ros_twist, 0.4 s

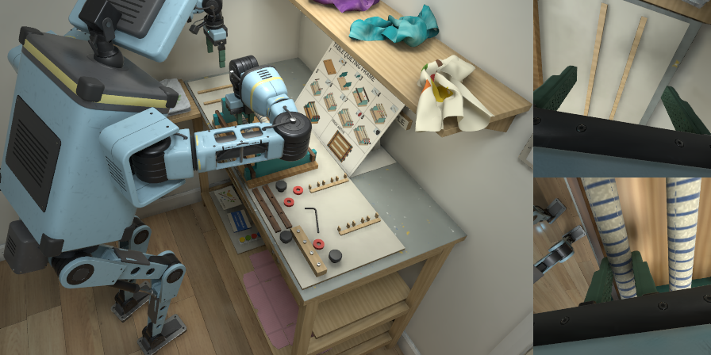R 469 -121 123, 0 -1 -100, 94 -34 1, 25. L 624 216 171, 0 0 -100, 29 96 0, 110. Base. Camera -256 -940 992, 50 49 -71, 72 -69 3

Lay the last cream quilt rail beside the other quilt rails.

right_twist: {linear: {x: 0.002, y: -0.001, z: -0.014}, angular: {x: 0.02, y: 0.02, z: 0.00}}
right_gripper: {position: 0.000}
left_twist: {linear: {x: 0.000, y: 0.000, z: 0.000}, angular: {x: 0.00, y: 0.00, z: 0.00}}
left_gripper: {position: 0.110}
cmd_vel: {linear: {x: 0.000, y: 0.000}, angular: {z: 0.000}}
